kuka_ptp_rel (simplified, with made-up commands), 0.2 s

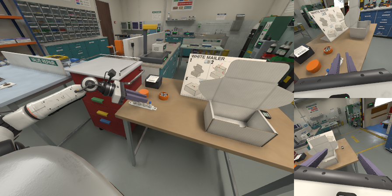R joints 1 71 61 140 -96 88 55, 398 -370 329, 92 10 -38, -6 -92 -39, 128. L joints -20 69 26 119 -79 45 -30, 491 307 111, 68 -57 -46, -65 -76 -2, 22. Torso joints 243. Base. Head 35 36. Camera 142 50 428, 67 46 -59, 57 -82 0

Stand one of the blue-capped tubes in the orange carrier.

R: PTP_REL {A1 -0.02, A2 -0.05, A3 -0.01, A4 -0.02, A5 -0.02, A6 -0.01, A7 -0.05}
L: PTP_REL {A1 -4.35, A2 1.10, A3 4.41, A4 0.15, A5 -13.34, A6 -0.62, A7 17.19}
